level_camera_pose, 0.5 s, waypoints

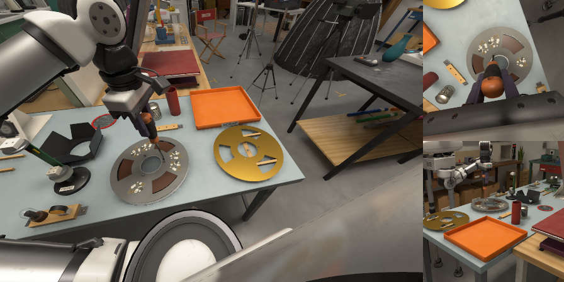R -172 262 274, 0 100 1, -10 1 -100, 31. Base. Camera 453, 0 76 65, 100 0 0
R457566319500600501490501400031 B500500500

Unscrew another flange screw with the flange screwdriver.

R457566319500600501406500466022
